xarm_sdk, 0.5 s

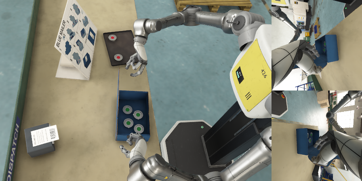R 567 -240 166, 60 35 -72, -49 87 1, 35, tips 14 25 134, 25 77 136, 7 77 136, -11 43 71. L 619 150 163, 53 -54 -65, 71 70 -1, 36, tips 14 -25 134, 25 -77 136, 7 -77 135, -10 -43 72. Base. Camera 725 492 1141, -15 -52 -84, -99 10 11
right.set_servo_cartesian([567.4, -240.5, 165.9, 179.1, 43.8, -151.3])
right.set_gripper_position(289)
right.move_thumb(14.4, 25.1, 134.4)
right.move_index(25.5, 76.7, 135.9)
right.move_middle(6.8, 76.5, 135.6)
right.move_ring(-10.8, 43.1, 71.4)
left.set_servo_cartesian([619.5, 150.1, 162.6, -179.0, 49.2, 135.6])
left.set_gripper_position(295)
left.move_thumb(14.3, -24.6, 134.1)
left.move_index(25.3, -76.8, 135.5)
left.move_middle(6.6, -76.7, 135.0)
left.move_ring(-10.3, -43.4, 71.6)
base.move(0.0, 0.0, 0.0)

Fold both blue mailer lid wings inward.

right.set_servo_cartesian([616.0, -241.3, 163.2, 180.1, 54.6, -138.1])
right.set_gripper_position(288)
right.move_thumb(14.5, 25.5, 134.1)
right.move_index(25.4, 76.7, 136.0)
right.move_middle(6.8, 76.0, 135.2)
right.move_ring(-10.1, 43.1, 71.1)
left.set_servo_cartesian([655.4, 143.9, 161.0, -179.4, 54.7, 127.4])
left.set_gripper_position(296)
left.move_thumb(14.0, -24.2, 134.0)
left.move_index(25.2, -76.3, 135.4)
left.move_middle(6.6, -76.0, 135.2)
left.move_ring(-10.5, -43.2, 72.0)
base.move(0.1, 0.0, 0.0)
